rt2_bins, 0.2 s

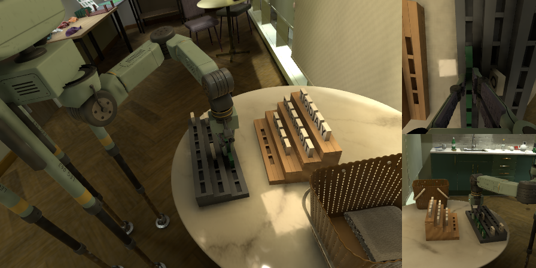R 613 -51 808, 0 0 -100, -100 -5 0, 11. Base. Camera 596 -577 1346, -9 75 -65, 98 -6 -19

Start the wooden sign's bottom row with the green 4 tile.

0 128 128 136 128 128 128 254 128 128 128
